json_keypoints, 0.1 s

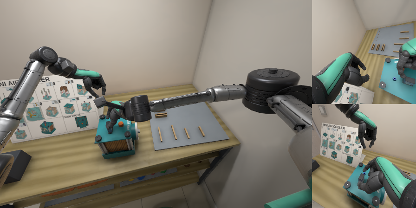R 445 89 220, 2 55 -83, 100 6 6, 21, tips 15 22 124, 15 72 125, 6 43 74, -10 41 66, -22 39 60. L 582 123 262, -13 -11 -98, -65 76 0, 6, tips 15 -32 124, 16 -63 125, 7 -43 74, -9 -40 66, -22 -39 59. Base. Head -14 41. Camera 93 -20 609, 71 -18 -68, -23 -97 1
{"right": {"points": [443.3, 22.6, 319.7, 424.9, 87.8, 218.6, 465.8, 90.5, 221.2], "thumb": [15.2, 21.7, 123.9], "index": [15.3, 72.4, 125.3], "middle": [6.3, 43.2, 74.1], "ring": [-9.9, 40.6, 65.6], "little": [-21.6, 39.3, 59.6]}, "left": {"points": [598.2, 136.2, 379.8, 573.7, 132.8, 261.6, 590.8, 112.6, 261.6], "thumb": [15.2, -31.6, 124.5], "index": [15.6, -62.8, 125.2], "middle": [6.5, -43.4, 74.0], "ring": [-9.4, -39.8, 66.0], "little": [-21.5, -39.2, 59.4]}, "base": [0.0, 0.0, 0.000], "head": [-0.237, 0.719]}

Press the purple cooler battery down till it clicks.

{"right": {"points": [442.3, 38.0, 329.0, 421.3, 85.4, 218.8, 461.8, 92.4, 221.8], "thumb": [15.3, 21.6, 123.9], "index": [15.3, 71.6, 125.3], "middle": [6.5, 43.1, 73.7], "ring": [-9.9, 40.6, 65.7], "little": [-21.0, 39.3, 58.9]}, "left": {"points": [597.9, 136.2, 379.7, 573.3, 133.0, 261.6, 590.7, 112.5, 261.6], "thumb": [15.2, -31.5, 124.5], "index": [15.6, -62.9, 125.3], "middle": [5.7, -43.5, 73.9], "ring": [-9.4, -39.8, 65.9], "little": [-21.0, -39.2, 58.9]}, "base": [0.2, -0.1, 0.000], "head": [-0.235, 0.719]}
